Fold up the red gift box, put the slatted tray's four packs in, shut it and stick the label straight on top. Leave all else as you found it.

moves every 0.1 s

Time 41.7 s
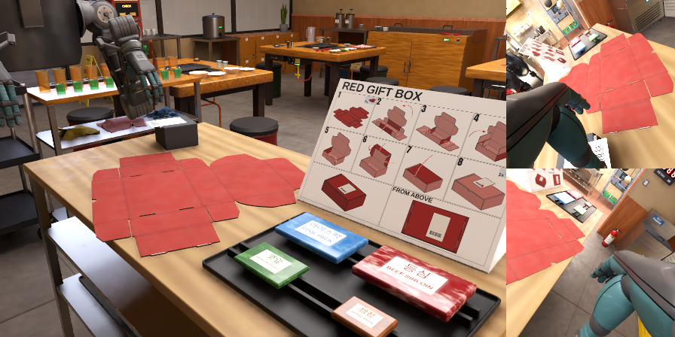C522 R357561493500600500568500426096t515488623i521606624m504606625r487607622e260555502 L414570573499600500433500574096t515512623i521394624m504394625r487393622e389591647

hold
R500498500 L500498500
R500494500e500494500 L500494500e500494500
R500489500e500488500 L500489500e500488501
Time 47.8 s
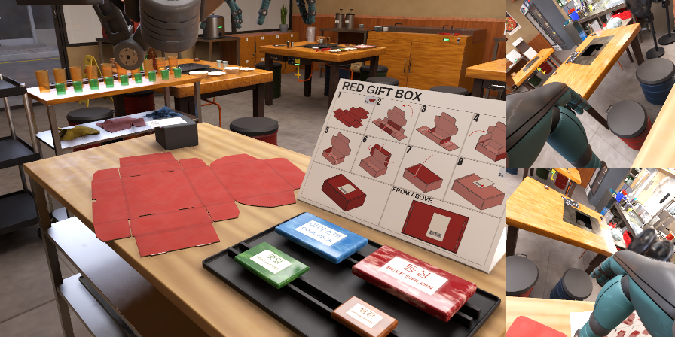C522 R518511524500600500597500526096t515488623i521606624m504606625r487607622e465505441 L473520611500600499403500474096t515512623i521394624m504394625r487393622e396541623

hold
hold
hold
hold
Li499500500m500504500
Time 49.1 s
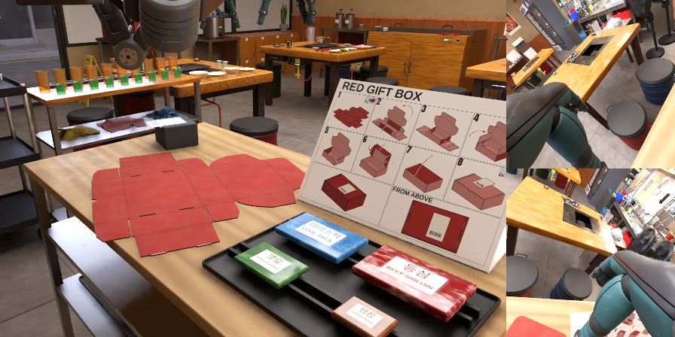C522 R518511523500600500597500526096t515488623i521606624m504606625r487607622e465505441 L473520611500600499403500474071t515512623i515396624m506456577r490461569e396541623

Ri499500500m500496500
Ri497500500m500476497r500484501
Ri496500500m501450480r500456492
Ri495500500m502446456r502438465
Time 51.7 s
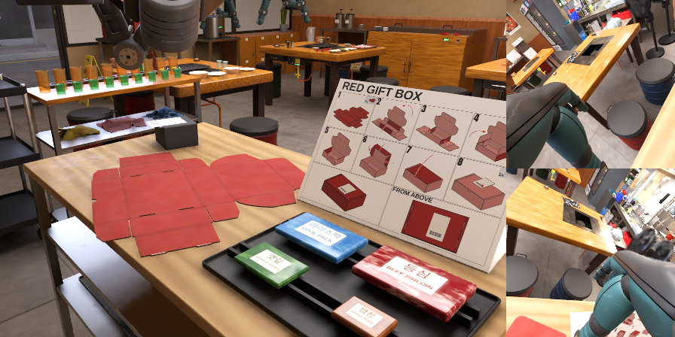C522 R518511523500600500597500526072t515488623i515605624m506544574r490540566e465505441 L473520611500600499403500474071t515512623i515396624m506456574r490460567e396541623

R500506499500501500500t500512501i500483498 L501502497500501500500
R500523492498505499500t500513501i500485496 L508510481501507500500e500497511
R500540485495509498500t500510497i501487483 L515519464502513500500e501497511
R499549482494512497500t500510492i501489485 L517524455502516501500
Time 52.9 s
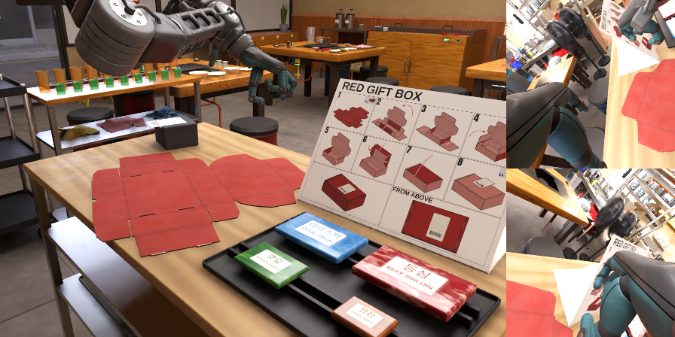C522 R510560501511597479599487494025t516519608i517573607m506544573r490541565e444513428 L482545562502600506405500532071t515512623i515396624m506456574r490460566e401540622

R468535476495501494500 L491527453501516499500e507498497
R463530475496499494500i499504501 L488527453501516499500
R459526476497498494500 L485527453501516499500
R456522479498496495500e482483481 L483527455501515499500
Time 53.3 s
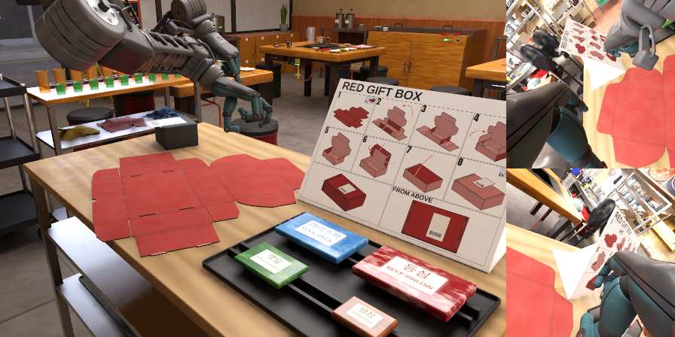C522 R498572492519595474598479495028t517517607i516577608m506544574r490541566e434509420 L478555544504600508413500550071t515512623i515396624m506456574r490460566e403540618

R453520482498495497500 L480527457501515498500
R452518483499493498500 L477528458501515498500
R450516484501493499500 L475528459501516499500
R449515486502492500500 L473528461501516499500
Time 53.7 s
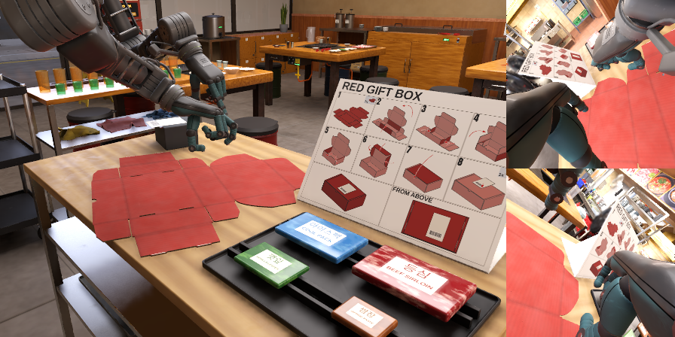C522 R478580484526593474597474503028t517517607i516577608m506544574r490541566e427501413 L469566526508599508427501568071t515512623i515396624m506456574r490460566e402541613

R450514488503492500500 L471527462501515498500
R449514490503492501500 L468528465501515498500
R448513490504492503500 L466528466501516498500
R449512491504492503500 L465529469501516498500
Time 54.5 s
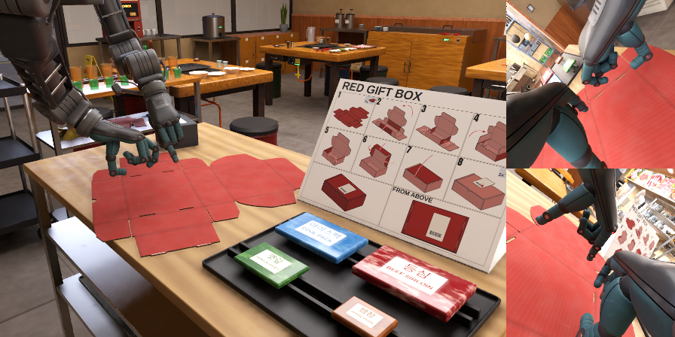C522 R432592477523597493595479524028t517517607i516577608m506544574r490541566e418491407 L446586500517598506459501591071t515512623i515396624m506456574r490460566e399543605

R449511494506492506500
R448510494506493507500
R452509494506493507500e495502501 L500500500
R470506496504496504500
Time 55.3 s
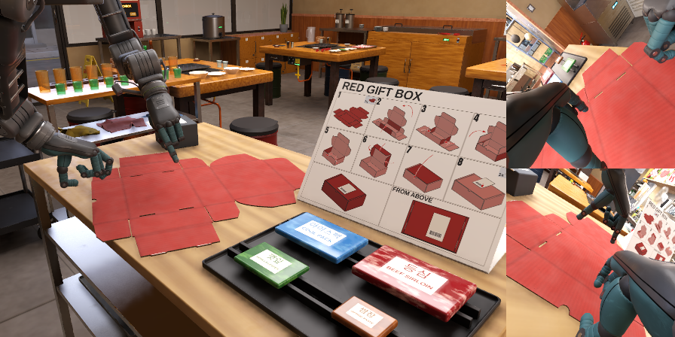C522 R407597474513599505593486534028t517517607i516577608m506544574r490541566e415491407 L446586500517598506459502591071t515512623i515396624m506456574r490460566e398543605

R500499500
R500499502 L500503500
R499505509 L499516497
R499512517 L498530494
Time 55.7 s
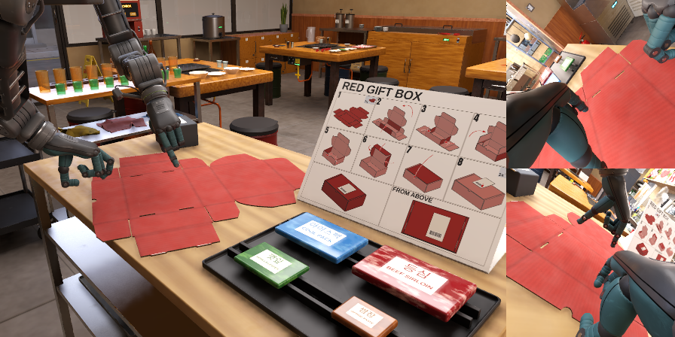C522 R407598477513599505593486534028t517517607i516577608m506544574r490541566e414493407 L446591499517598506459501591071t515512623i515396624m506456574r490460566e398543604

R498515521 L497536493e500500492
R499514520 L498533494e501500492
R500514516 L500527497e499500494
R499515512 L499520499e498501495
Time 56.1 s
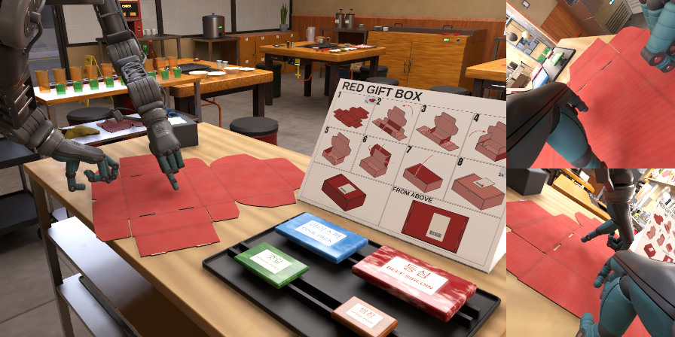C522 R407604484513599504593486534028t517517607i516577608m506544574r490541566e410501411 L445603497516598506459501591071t515512623i515396624m506456574r490460566e398543601

R499514507 L500516500
R501513502 L500515500
R502512500 L500510501
R502512500 L500510503i501496499
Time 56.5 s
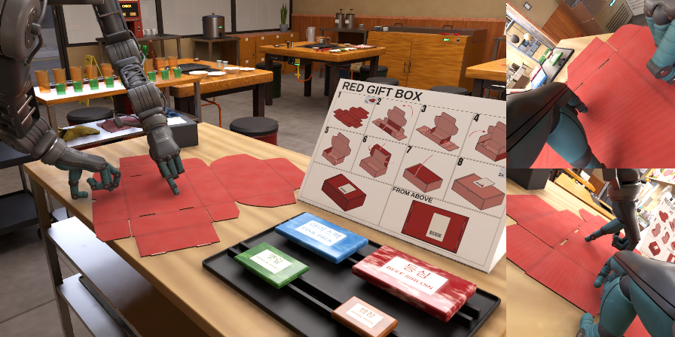C522 R407610486513599505593486534028t516517606i516577608m506544574r490541566e408505413 L445606496517598504459503591073t514515622i514398625m506456574r490460566e397543600

R506507502501500499500 L500510503502500501500t502497501
R510504502 Lt502496501i502495498
R511504502 Lt503495502i504495499
R507505501500500498500t500499501 Li504495499
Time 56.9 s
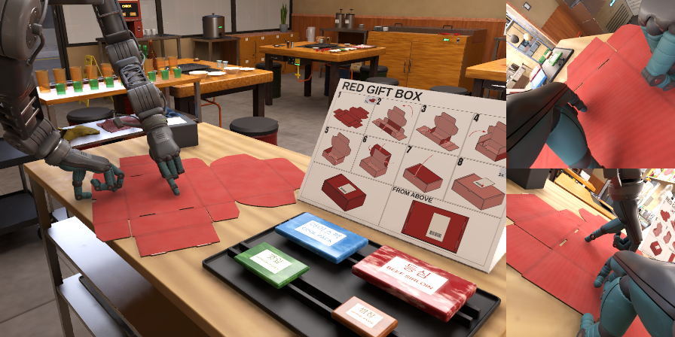C522 R409610486513599505593486534028t516517606i516577608m506544574r490541566e409506413 L445606496517598504459503591075t514516622i514395623m506456574r490460566e397543600

Lt503493502i504496499
Lt504492503i504498500
R504504500
R506503501 Lt504491503
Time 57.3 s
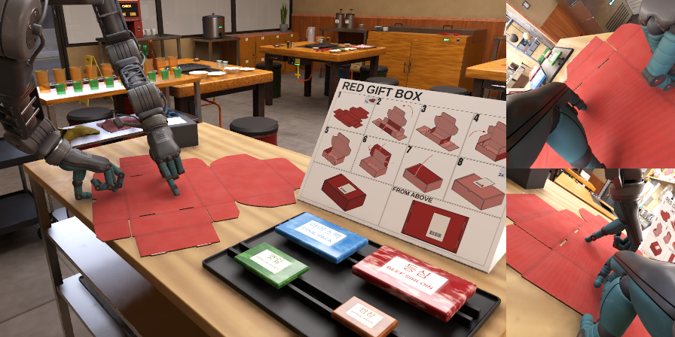C522 R409610487513599505593486534029t516517607i516577608m506544574r490541566e409506413 L445606496517598505459502591076t514515622i515393623m506456574r490460566e397543600

R507502501t501499500 Lt504491503i504499500
Lt504491503
Lt505490503i504500500
Rt500501500 Li503501501
Lt504489504
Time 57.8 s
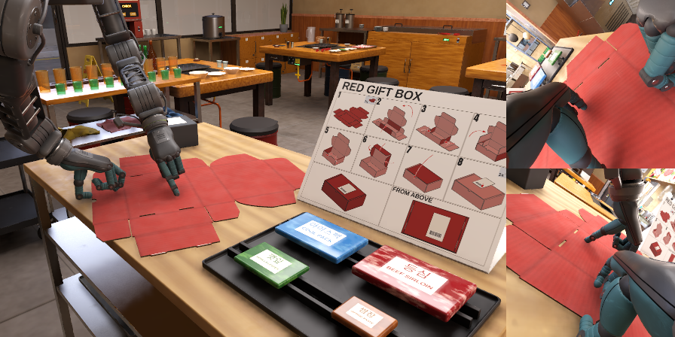C522 R409610487513599505593486534030t516515607i516577608m506544574r490541566e409506413 L445606496517598505459502591076t514515622i515392623m506456574r490460566e397543600

Rt500502499 Li503502501
Lt504488504
R504502501501500497500 L500511503i504503501
Rt500502499 L500512503t505488504i503503502
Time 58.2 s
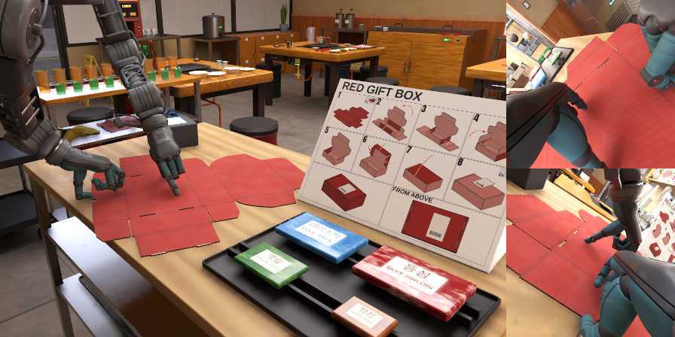C522 R409610487514599505593485534030t516516607i516577608m506544574r490541566e409506413 L445606496517598505459503591075t514515622i515392623m506456574r490460566e397543600

R505501501501501497500t500503499 Li503504502
R505501501 L499513504t505487504
R505500502502500495500 Lt505486504i503504501
R505498502503500493500 Lt505485504
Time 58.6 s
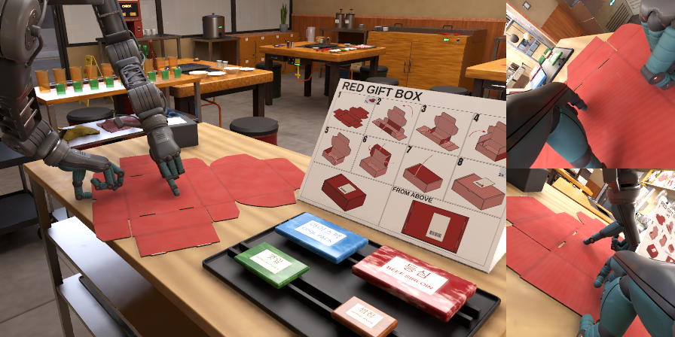C522 R409610486518598507592481534029t516516607i516577608m506544574r490541566e408506413 L445606495517598505459503591076t514515622i515393623m506456574r490460566e397543600

R505497502503500491500
R505497502503500491500t500503499 Lt506484505i504506503
R505496502503500491500 Lt507483505i504509503
R505495502504500491500 Lt507483505i504511503
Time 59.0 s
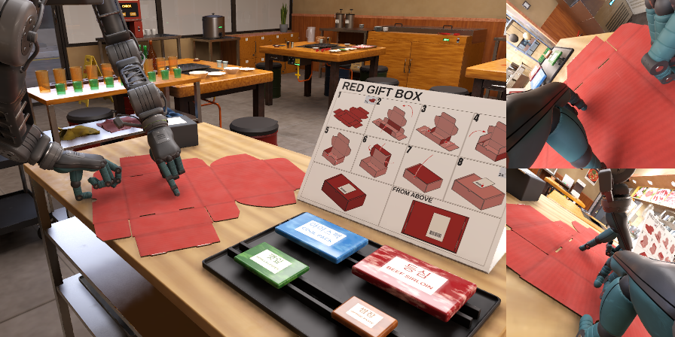C522 R409608486529595510589470533030t516516608i516577608m506544574r490541566e406508414 L445606495517598505459503591075t514514622i515393623m506456574r490460566e397543600

R505494502504500491500t500504498 Lt507483505i504511503
R506493502504501491500 Lt507482505i504513504
R506491503503501491500 Li504514504
R507489503503500491500t499505497 Lt507482505i504515505
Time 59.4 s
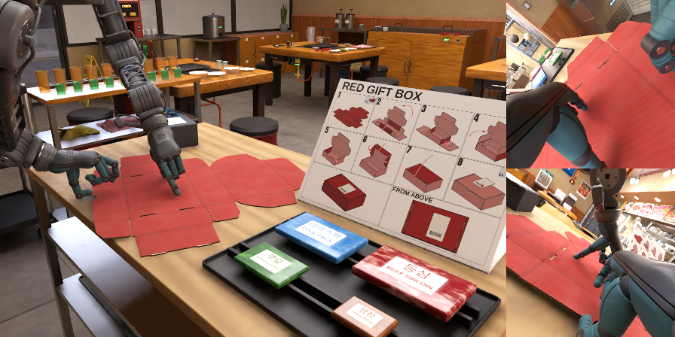C522 R410605486539591514585458531030t517516607i516577608m506544574r490541566e404509415 L445606495517598505459503591074t514514622i515394623m506456574r490460566e397543600

R508488504 L498513505t508482505
R510486504 Lt508481505i504515504
R505487502t500498501
R504487501
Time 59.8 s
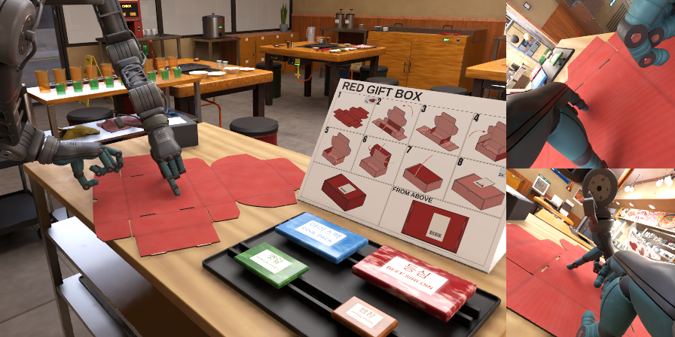C522 R413600488542589515584455531025t516520605i516577608m506544574r490541566e405507414 L445606495517598504459503591073t515513623i516395624m506456574r490460566e397543600

R508489503499500504500t500497501
R508491502497500508500
R499495490497501509500t500499500 Lt507481505
R489501477497500508500 Li502514504
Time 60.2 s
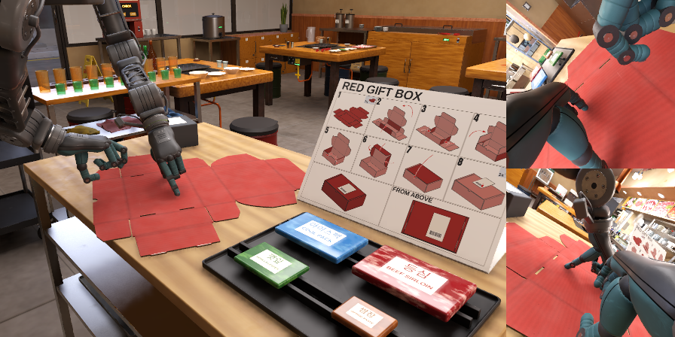C522 R414597486533594512588465532028t516517606i516577608m506544574r490541566e409502411 L446606495517598504459503591073t515513623i516394624m506456574r490460566e397543600

R492509466498500506500 Lt507480504
R503515461498500504500 Lt506480504
R509517458499500504500
R509517458499500504500
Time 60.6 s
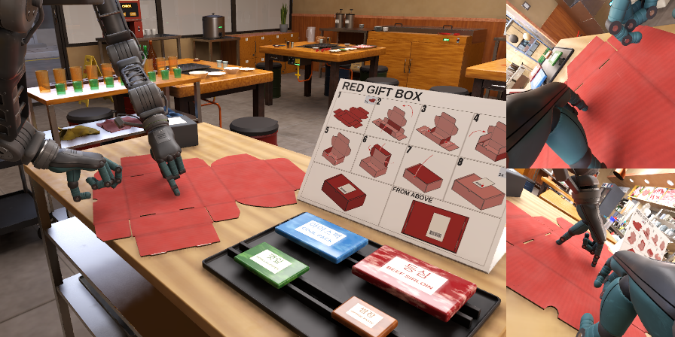C522 R415602471527596510590471533028t516517606i516577608m506544574r490541566e413495408 L445606495517598505459503591073t515513622i516395624m506456574r490460566e397543600

R508516458498500504500
R508515462498500503500
R507511476499500502500 Li502514503
R506506493
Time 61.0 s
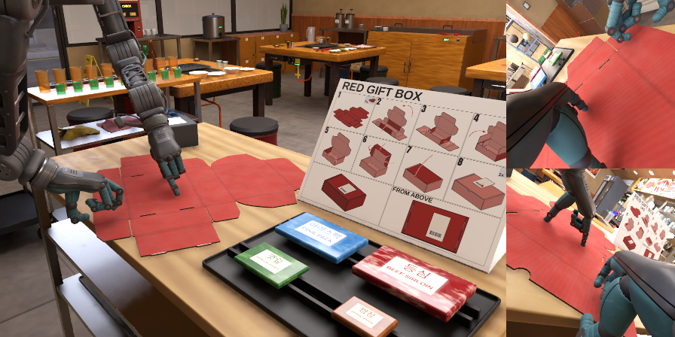C522 R419608456523597509591475533028t516517606i516577608m506544574r490541566e416492407 L445606495517598505459503591072t515513623i516395624m506456574r490460566e397543600

R509502503
R513498506 Lt507480505
R518486507
R522474509 Lt507480505
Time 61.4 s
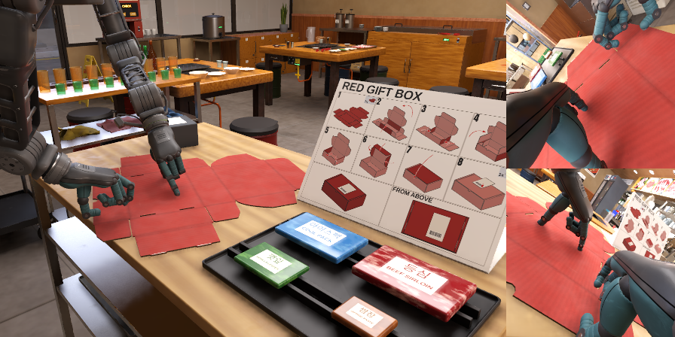C522 R425605459523597508591476533028t516517606i516577608m506544574r490541566e418489406 L445606495517598505460503591072t515512623i515395623m506456574r490460566e398543599

R529473510498500504500
R533479512497501509500
R537490514496500510500
R537500514497500508500 Lt507482504
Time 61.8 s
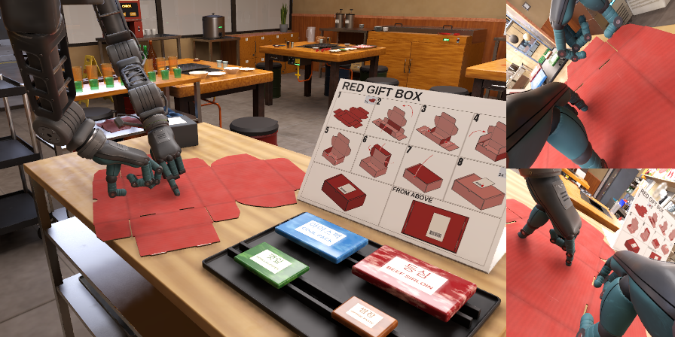C522 R439598464512599504593488534028t516517606i516577608m506544574r490541566e426478405 L445606495517598505460503591071t515512623i515395624m506456574r490460566e397543600

R534508513499500505500
R527512510
R515510506500500501500 Lt507482504
hold
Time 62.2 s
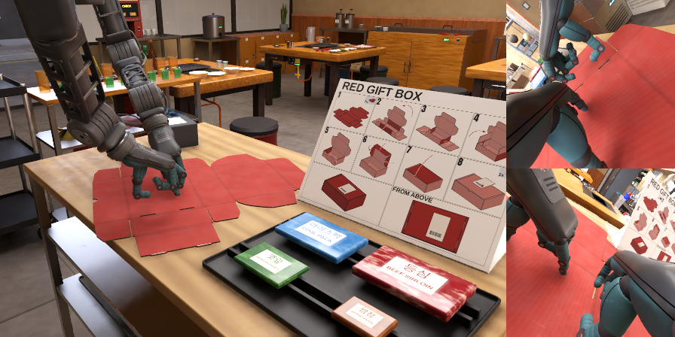C522 R449601467508600503594491534028t516517606i516577608m506544574r490541566e427481406 L445606495517598505460503591072t515512623i515395624m506456574r490460566e398543599

hold
hold
hold
R496499500 Lt507483504
R484493495
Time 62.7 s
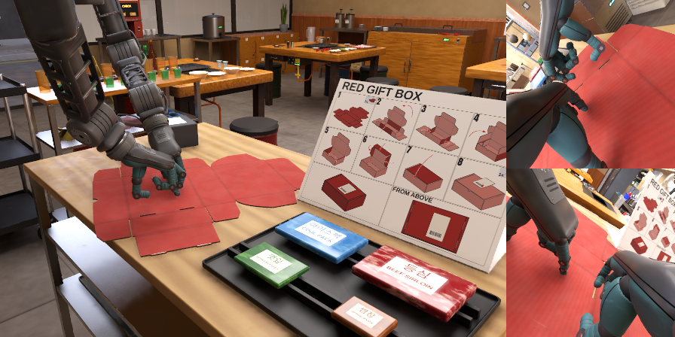C522 R448601467508600503594491534028t516517606i516577608m506544574r490541566e427481406 L445606495517598505460503591072t515512623i515395624m506456574r490460566e398543599

R470487489
R462490483499498500500 Lt506483504
R464497481500495500500
R476503478500490500500
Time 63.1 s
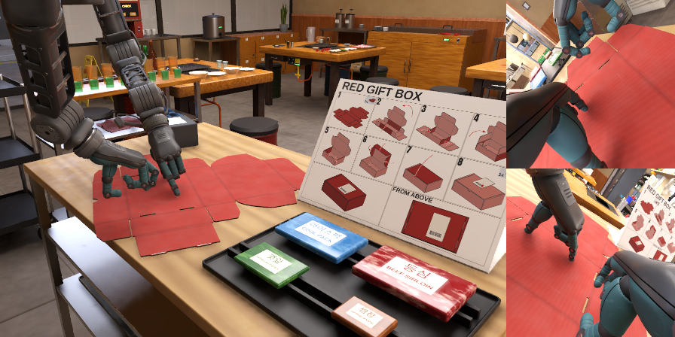C522 R434598460508600504592491538028t516517606i516577608m506544574r490541566e427476405 L445606495517598505460503591072t515512623i515395624m506456574r490460566e398543599

R488505475500485500500
R496505473500482500500
R496504472500482501500
R496504472500482501500
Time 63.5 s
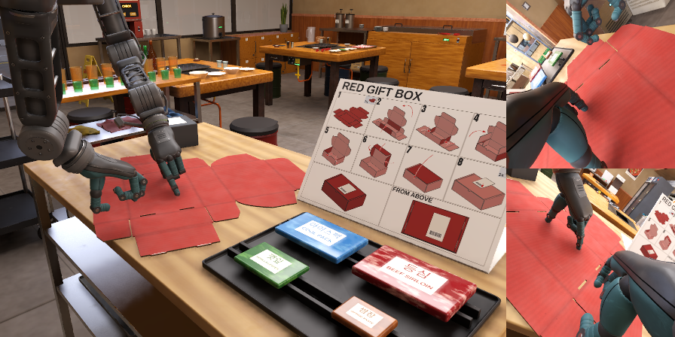C522 R432600450508600505581491558028t516517606i516577608m506544574r490541566e429471404 L445606495517598505460503591072t515512623i515395624m506456574r490460566e398543599

R496504475500483501500 Li502513503
R497503484500489501500
hold
hold
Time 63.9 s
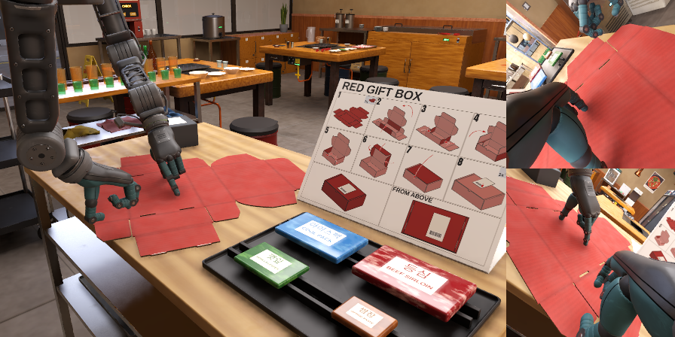C522 R431601443506600506571491570028t516517606i516577608m506544574r490541566e429469405 L445606495517598505460503591072t515512623i515395624m506456574r490460566e398543599

hold
Li502513504
hold
hold
R498501501
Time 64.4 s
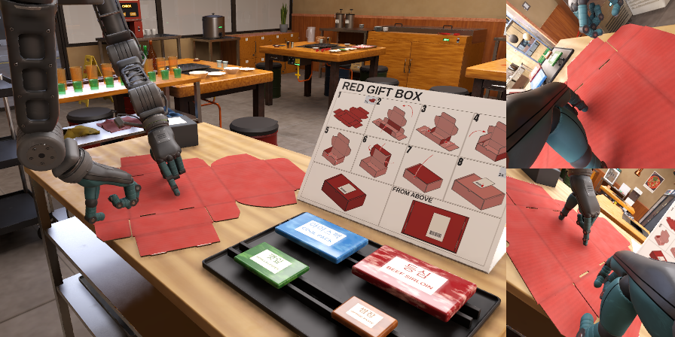C522 R431601443506600506571491570028t516517606i516577608m506544574r490541566e429469405 L445606495517598505460503591072t515512623i515396624m506456574r490460566e398543599

Lt507484504
hold
R499500500
R498499502
R492497513500504499500 Lt507485504
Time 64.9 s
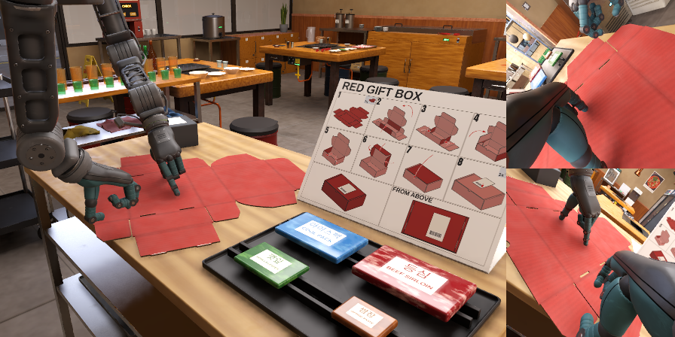C522 R431601444506600506571491570028t516517606i516577608m506544574r490541566e429469405 L445606495517598505460503591072t515512623i515396624m506456574r490460566e398543599

R484495527500508499500
R478497538501511499500 L497514506t506485504
R477499541501512499500
R475501543501512498500
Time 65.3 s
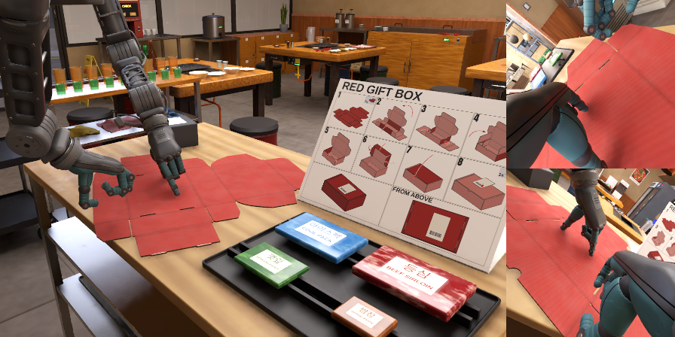C522 R423599458508599506580490559028t516517606i516577608m506544574r490541566e426475404 L445606495517598504460503591071t515513623i515396624m506456574r490460566e398543599

R475502543501512498500
R475502543501512499500
R476502543501512499500e478539509
R475502543501512499500
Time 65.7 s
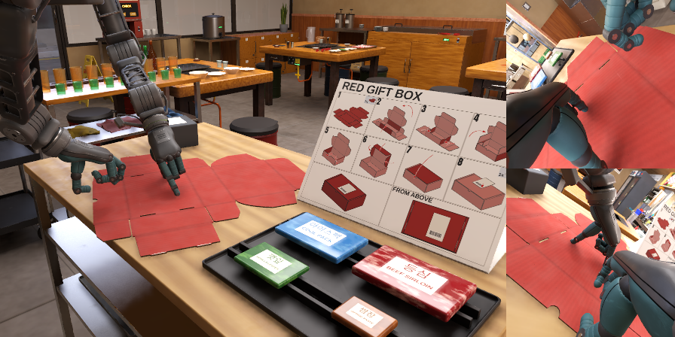C522 R414600473511599505588488546028t516517606i516577608m506544574r490541566e417490406 L445606495517598504460503591071t515513623i515396624m506456574r490460566e398543599

R477501541501512498500
R485501525 Lt506486504
R494501509500502500500
Li502513503
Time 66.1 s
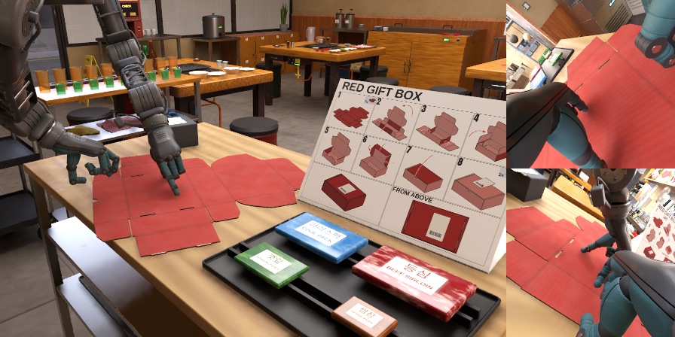C522 R407600486513599504593486534028t516517606i516577608m506544574r490541566e409501410 L445606495517598504460503591071t515512623i515396624m506456574r490460566e397543599

R500500500
hold
Lt507487504
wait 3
R499500500 Lt506487504
hold
Lt506488503
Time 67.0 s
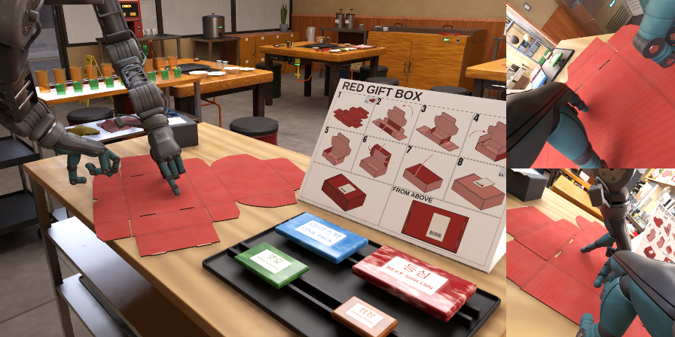C522 R407600486513599505593486534028t516517606i516577608m506544574r490541566e410501410 L445606495517598504460503591071t515513623i515397624m506456574r490460566e397543600

hold
hold
hold
R499513499 Lt507487504
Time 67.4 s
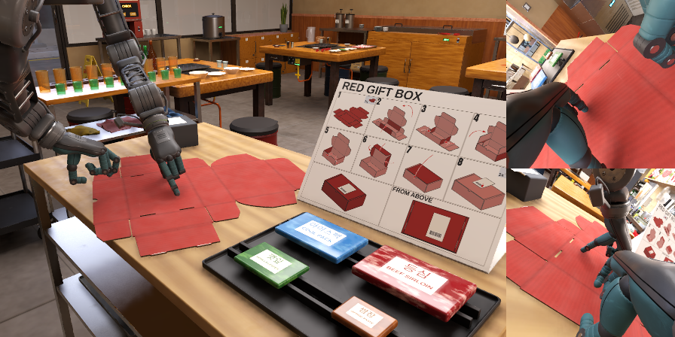C522 R407601486513599505593486534028t516517606i516577608m506544574r490541566e410501410 L445606495517598504460503591072t515514622i515397624m506456574r490460566e397543599

R499525499500501500500
R499526500 Lt507486504
R500521501
R505512502500500499500 Li503512503
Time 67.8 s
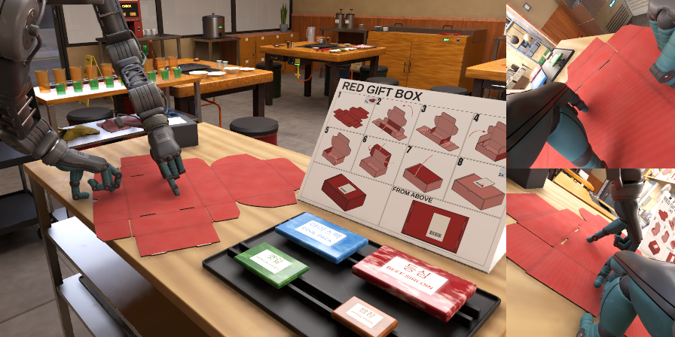C522 R407610486513599505593486533028t516517606i516577608m506544574r490541566e407506413 L445606495517598504460503592071t515513623i515397624m506456574r490460566e398543600

R509505504
R509504503501500498500 Li503512503
R506504502
hold
hold
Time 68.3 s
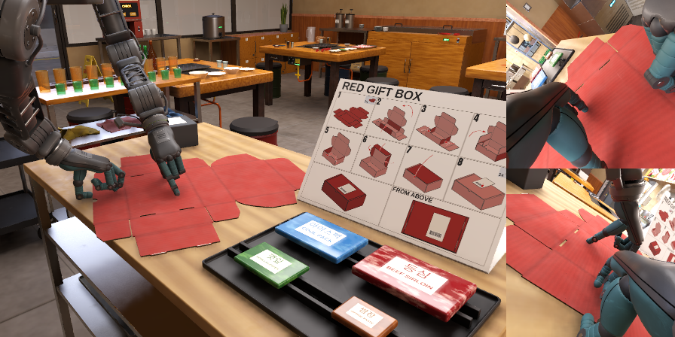C522 R409610487513599505593486533028t516517607i516577608m506544574r490541566e408506413 L445606495518598504460503591072t515513623i515397624m506456574r490460566e397543600

Rt501499501
hold
hold
hold
hold
hold
Rt501499500
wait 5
R504503501
R505502502
R505502502t501500500
